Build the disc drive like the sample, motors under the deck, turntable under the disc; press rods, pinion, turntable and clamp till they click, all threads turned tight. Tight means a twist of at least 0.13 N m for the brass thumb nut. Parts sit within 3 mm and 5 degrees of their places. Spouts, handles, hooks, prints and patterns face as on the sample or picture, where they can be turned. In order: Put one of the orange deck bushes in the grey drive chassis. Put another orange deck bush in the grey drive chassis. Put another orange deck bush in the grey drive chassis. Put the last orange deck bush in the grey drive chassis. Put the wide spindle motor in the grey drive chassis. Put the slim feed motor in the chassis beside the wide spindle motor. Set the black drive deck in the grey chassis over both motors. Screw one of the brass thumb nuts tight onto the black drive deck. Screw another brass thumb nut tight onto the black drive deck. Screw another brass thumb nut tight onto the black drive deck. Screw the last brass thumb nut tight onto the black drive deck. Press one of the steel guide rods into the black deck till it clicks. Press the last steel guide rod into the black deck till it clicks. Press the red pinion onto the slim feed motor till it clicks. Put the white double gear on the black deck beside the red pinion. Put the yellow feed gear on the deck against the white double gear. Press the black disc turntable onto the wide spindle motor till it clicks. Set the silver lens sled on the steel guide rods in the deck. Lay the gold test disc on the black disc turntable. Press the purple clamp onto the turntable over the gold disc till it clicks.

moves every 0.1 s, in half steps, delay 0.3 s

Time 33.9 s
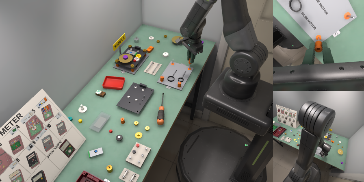C547 R565724503500600500454500589017e571577477

R501528497
R501532497
R500532500
R500524500
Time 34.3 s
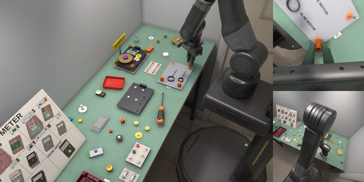C547 R565729503500600500454500589017e566580481

R500516500
hold
hold
R502500499500500500510
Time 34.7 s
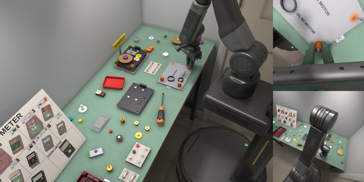C547 R565734503500600500454500589017e561585485

R502500499500500500508
hold
hold
hold
hold
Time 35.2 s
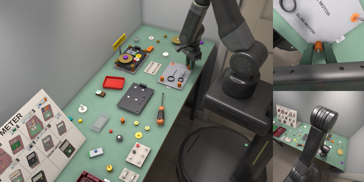C547 R565734503500600500454500589025e561585485

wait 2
R499486498
R499470498
R497454495
R489444485
R465450463
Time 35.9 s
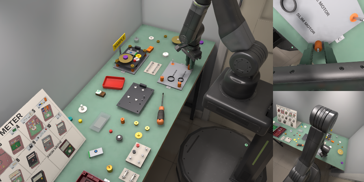C547 R565731503500600500454500589025e564582483

R441464439500502500507
R423480426
R416490420
R414498416
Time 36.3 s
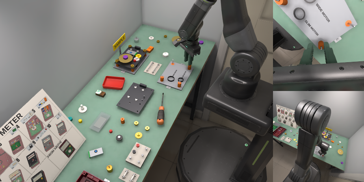C547 R557721495500600500455500589025e569575469

R416500416498502501500
R414500416
R415500418498502501500
R415500418
